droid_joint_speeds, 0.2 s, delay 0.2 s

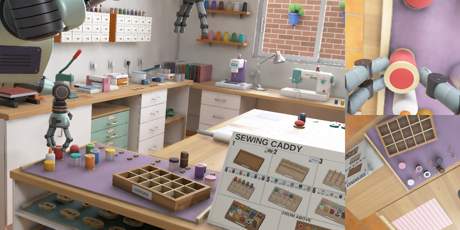R joints 108 -22 7 7 -113 -66, 624 3 1413, 0 0 -100, 0 100 0, 126, tips 0 -75 146, 12 74 147, -12 74 147. L joints -18 50 98 48 -77 132, 341 476 902, -1 0 -100, 59 -81 0, 30, tips 0 24 145, 12 -23 146, -12 -22 146. Torso joints 882. Base. Camera -165 -1189 1436, 52 83 -21, 86 -51 7

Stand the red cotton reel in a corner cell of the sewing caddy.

[-0.01, 0.00, 0.02, 0.00, -0.01, 0.00, 0.00, 0.000, 0.000, 0.000, 0.000, 0.000, 0.000, 0.000, 0.000, 0.000, 0.05, 0.25, 0.29, 0.20, -0.18, 0.26, 0.88, 0.000, 0.000, 0.000, 0.000, 0.000, 0.000, 0.000, 0.000, 0.000, -0.001, 0.000, 0.000, 0.00]
